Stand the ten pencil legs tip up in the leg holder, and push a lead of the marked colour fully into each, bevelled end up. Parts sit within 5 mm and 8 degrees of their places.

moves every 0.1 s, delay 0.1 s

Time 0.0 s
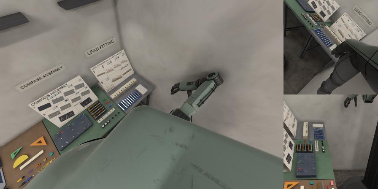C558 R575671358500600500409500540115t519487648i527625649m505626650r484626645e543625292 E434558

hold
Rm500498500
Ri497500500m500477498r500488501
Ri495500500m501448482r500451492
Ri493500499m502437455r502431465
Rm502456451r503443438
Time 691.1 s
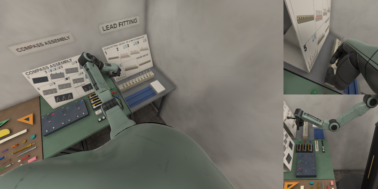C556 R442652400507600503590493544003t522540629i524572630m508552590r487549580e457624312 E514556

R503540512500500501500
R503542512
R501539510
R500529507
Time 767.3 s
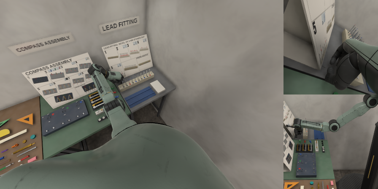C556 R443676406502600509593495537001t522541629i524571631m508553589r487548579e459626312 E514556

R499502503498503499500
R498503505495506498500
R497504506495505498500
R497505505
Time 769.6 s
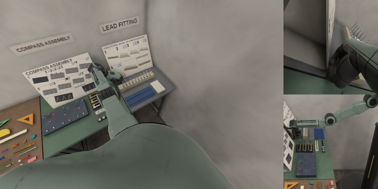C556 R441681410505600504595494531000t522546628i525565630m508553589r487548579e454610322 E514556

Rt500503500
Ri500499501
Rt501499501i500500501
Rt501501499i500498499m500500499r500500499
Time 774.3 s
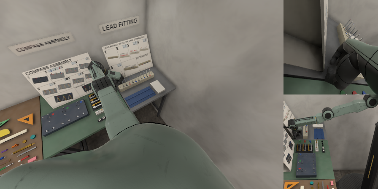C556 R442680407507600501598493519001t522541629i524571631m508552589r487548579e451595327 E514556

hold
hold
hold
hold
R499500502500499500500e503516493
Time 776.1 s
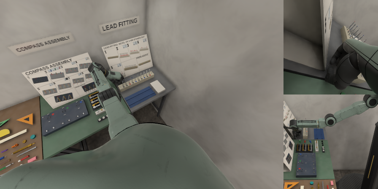C556 R442680408505600503596494527001t522541629i524571631m508552589r487548579e455612321 E514556

R500503500
R500504500500501500500
R501505500i500501500
Rt501500501
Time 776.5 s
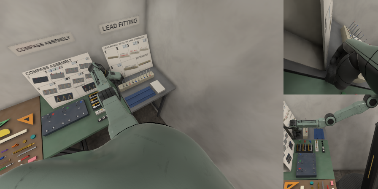C556 R442681408505600504596494527001t521542628i524571631m508552589r487548579e454611321 E514556

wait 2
Rt501502501i500497501
Rt501504501i500496501
Ri501495500
R500505499t500503500i500495500
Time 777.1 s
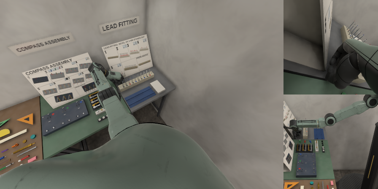C556 R442681409505600504596494527000t522545628i524568631m508552589r487548579e454611321 E514556

Rt500503500i500495500
hold
Rt500503501i500498501
hold
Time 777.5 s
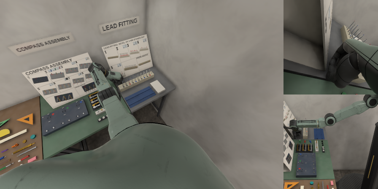C556 R442681408505600504596494527000t522547628i525564630m508552589r487548579e454611321 E514556

Rt500499500i500499500
Rt501501498i501497498m500500499r500501499
Rt501504497i501495497m500500496r500500496
Rt501505498
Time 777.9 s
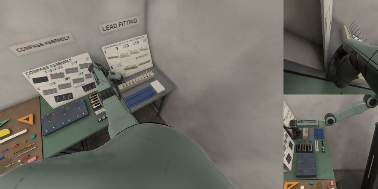C556 R442681408505600504596494527000t522547627i525563630m508553588r487549579e454611321 E514556

Rm500500496r500500496
Ri501495498m500500496r500500497
Rm500500496r500500497
Rt501508496i501492496m500500496r500501497
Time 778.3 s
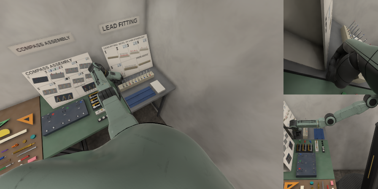C556 R442681408505600504596494527000t522547627i525563630m508553583r487548574e454611321 E514556

Rt501509496m500500496r500501497
Rm500500496r500501497
Rr500501497
Rm500501498
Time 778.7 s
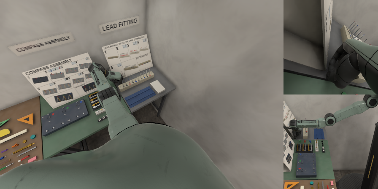C556 R442681408505600504596494527000t522547628i525563630m508553578r487550570e454610321 E514556

hold
Rm500501499r500502499
Rt502513493i502488493
Ri503487493
Rt502514493
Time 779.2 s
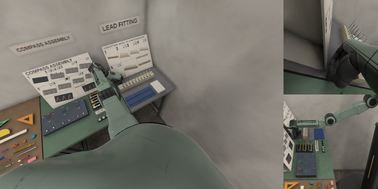C556 R442681408505600504596494527000t522547628i526563630m508554576r487552567e454610321 E514556

Ri501487492
hold
Rt502509495i501492496
Rt501506497i500495498m500500502r500499501
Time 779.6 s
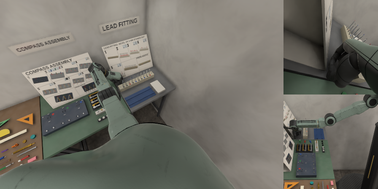C556 R442681408505600504596494527000t522550627i527560628m508554576r487552567e454610321 E514556

Rt501503499i498498500m500499503r500498503
Rt501502500i497500501m500499505r500498505
Rm500499505r500499505
Rm500499505r500499504
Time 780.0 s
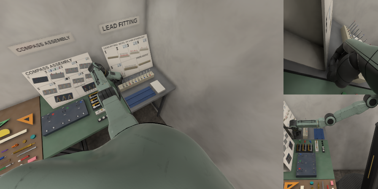C556 R442681408505600504596494527000t520549627i526560629m508553579r487550570e454610321 E514556

Ri500498500
Rt503504499i500498500r500500502
Rr500500501
Rt503505498
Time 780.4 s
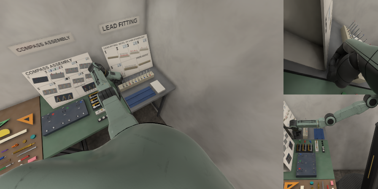C556 R442681408505600504596494527000t520548628i526561629m508552584r487549575e454611321 E514556

R501504499t503506498i500496499
R501503499i501496498r500500499
Rt503507497i501495498m500501499
Rt503508497
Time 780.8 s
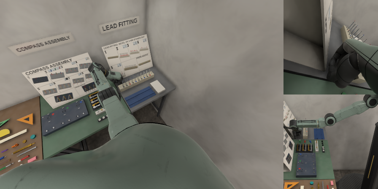C556 R442681408505600504596494527000t520548628i526561629m508552584r487549575e454611321 E514556

R500502499i501494497r500500499
R500501499t504509496m500500499
Ri501493497
Rt504510495i501492496r500501499
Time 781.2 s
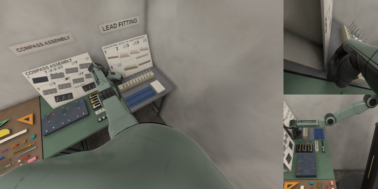C556 R442681408505600504596494527000t520549628i526561629m508553583r487549574e454611321 E514556

R500500499m500500499
Rt503508497i501494497
Rt503508496
R501499500
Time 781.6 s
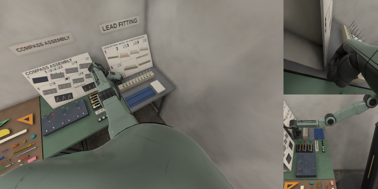C556 R442680408505600503596494527000t520549628i526561630m508553582r487550573e455611321 E514556

R501498499t504509496i502493496
R501497499t504510495
R501495498
R502493497t503508496i499494496
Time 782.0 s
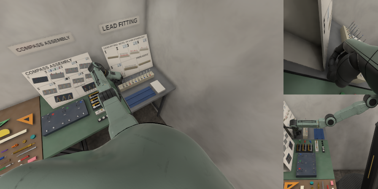C556 R442680408505600503596494527000t520550628i528561630m508553582r487550573e455612320 E514556

R502493496
R502494497t503509496i499493496
Rt504511494i501491494
Rm500500499r500500499
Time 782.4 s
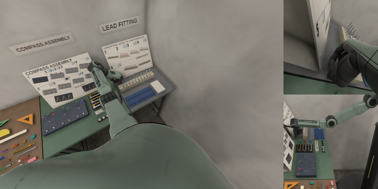C556 R443677406505600504596494527000t520550628i526561630m508553582r487550573e456616318 E514556

Ri502490494
hold
Rr500500499
Rt504510495i500492495
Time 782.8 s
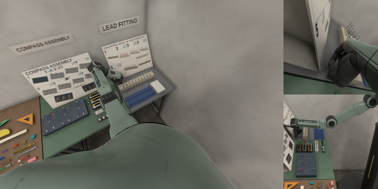C556 R443677406505600503596494527000t520550628i527561630m508553581r487550572e456616318 E514556

Rt504509495
Rt504510495
Rt504511494i501490494
hold
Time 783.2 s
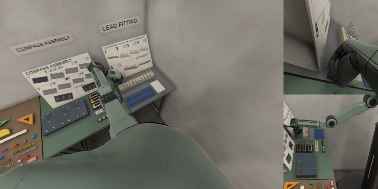C556 R443677406505600503596494527000t519550628i526561630m508553581r487550571e456616318 E514556

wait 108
R500499500499497500500t504510495i501492495r500500501
R500500500499494500500t504502497i500499497m500500503r500499503
R499501500499493499500t504492500i499509499r500499506
R499502500498493499500t503499501i499502501m500497506r500499507
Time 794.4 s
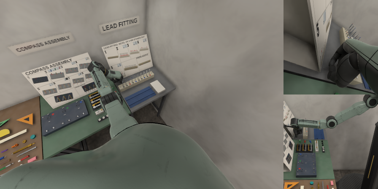C556 R443677406505600503595494531000t519550628i525562630m508553581r487550572e457617317 E514556

R499503501t501497501i499504502m500498505r500499505
R500503501t500496500i499505501
Rt500495500m499501502
Rm499501501
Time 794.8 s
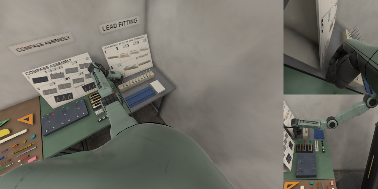C556 R443678406506600501593494537000t522545628i524568631m509551588r487548579e457618317 E514556

R500500500m500501501
Rm500501501
hold
R499502501
R499505502500499500500
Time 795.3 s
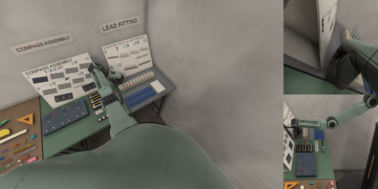C556 R443678407506600501593494537001t522541629i524572631m508552589r487548579e457618317 E514556

R499505502
R499505501i500499500
R499504500
R500503500
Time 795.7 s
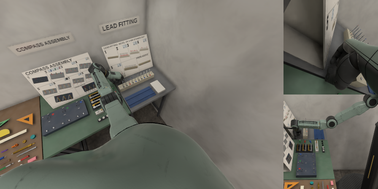C556 R442680407506600501592494538001t522541629i524572631m508552589r487548579e456617318 E514556

R500503500
R500504500
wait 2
Rt500502501i500497501
Rt500504501i500495501
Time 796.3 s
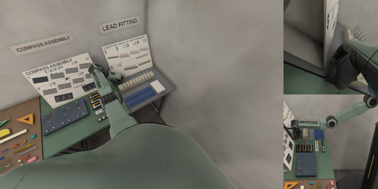C556 R442681408506600502592494538001t522542628i524571630m508552589r487548579e456617318 E514556

hold
Rt501504500i501495500
Rt501504500i501495500
hold
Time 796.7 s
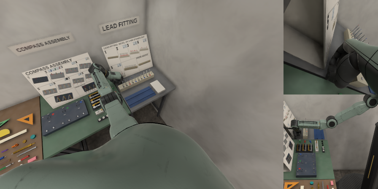C556 R442680408506600502592494538000t522547628i525565630m508552589r487548579e456617318 E514556

Rt500503500
Rt500501499i500498499
Rt500503498i500496498m500500497r500500497
Rm500500496r500500496
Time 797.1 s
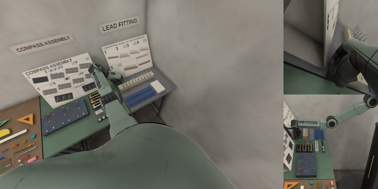C556 R442680408506600502592494538000t522548628i525564630m508552589r487548579e456617318 E514556

Rt501503499m500500496
R500503499m500500496r500500497
R500502499m500500496r500500497
hold
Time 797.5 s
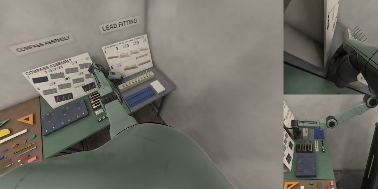C556 R442681408506600502592494538000t522547628i525564630m508552584r487548575e456617318 E514556

R500501499m500500496r500501497
hold
R500500499
Rm500501498r500501498
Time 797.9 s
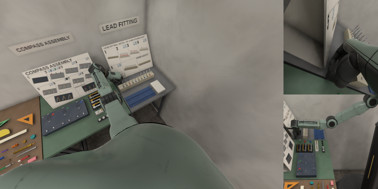C556 R442680407506600501592494538000t522547628i525563630m508552579r487549571e456617318 E514556

R500499500
R501497500
R501495500
R501493499r500501500
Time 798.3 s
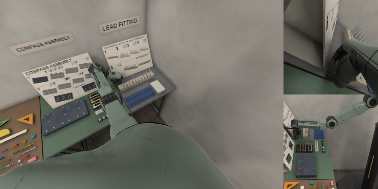C556 R442680407506600501592494538000t522547629i525563630m508553578r487550569e456617318 E514556

R502492497
R502493496
hold
hold
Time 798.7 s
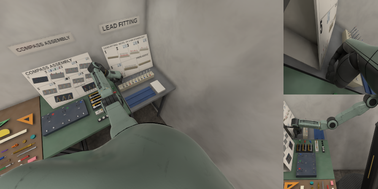C556 R443676406506600501592494538000t522547629i525563630m508553578r487551569e457619316 E514556

hold
hold
R500500500500499500500
R501500500500498500500
R501500500500496500500
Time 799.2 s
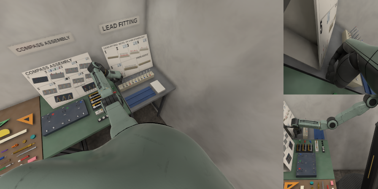C556 R443677406506600501592494538000t522547629i525563630m508553578r487551569e457619316 E514556

R501500500500495499500
R501500500500495499500
R500499500501495500500
R501500500501495500500
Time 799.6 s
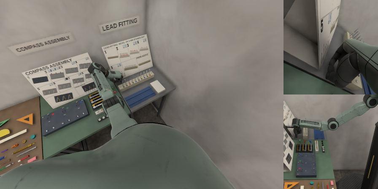C556 R443676406507600502589493544000t522547629i525563630m508553578r487551569e458622314 E514556

R501500499500495500500
R501499500500495500500
R501500500500495500500
R501500499500495499500
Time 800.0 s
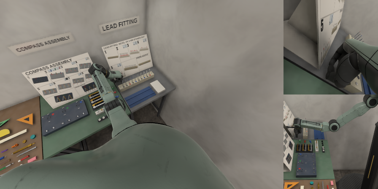C556 R443676406506600503586493551000t522547629i525563630m508553578r487551569e460626312 E514556

R500500500500495499500
R500501500500495500500
R501500500500495500500
R501500499500495500500
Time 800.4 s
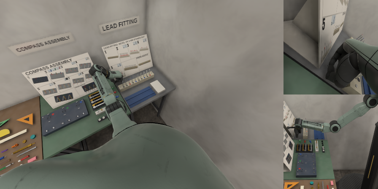C556 R444676406507600503581493558000t522547629i525563630m508553578r487551569e461629310 E514556

R501499500501495500500
R501500500500495500500
R501500500500495500500
R501500500500495499500
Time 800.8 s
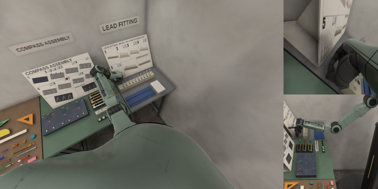C556 R444676406507600504577492564000t522547629i525563630m508553578r487551569e463632308 E514556

R501500499500495499500
R500500499500495500500
R500499500501495500500
R501499500501495500500
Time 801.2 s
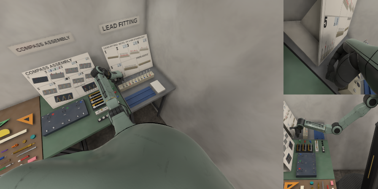C556 R444676406507600504571492570000t522547629i525563630m508553578r487551569e465634306 E514556

R501500500500495500500
R501500500500495500500
R501500500500495500500
R501500499500495499500
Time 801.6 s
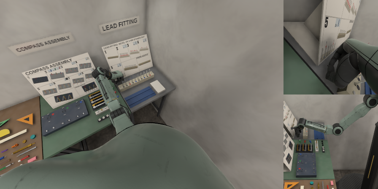C556 R445676406507600505566491575000t522547629i525563630m508553578r487551569e466636304 E514556

R501500500500495499500
R501500500500495500500
R501500500500495500500
R501499500500495500500
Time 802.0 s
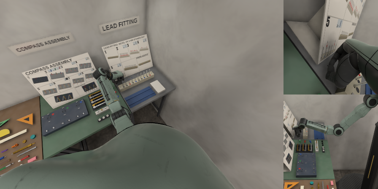C556 R445676406508600506560491580000t522547629i525563630m508553578r487551569e468638302 E514556

R501500500500495500500
R501500500500495500500
R501500499500495500500
R500500500501495500500
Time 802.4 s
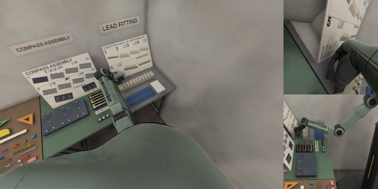C556 R445676406507600506553491584000t522547629i525563630m508553578r487551569e469640301 E514556

R500499500501495500500
R501500499500495500500
R501500499500495500500
R501500500500495499500
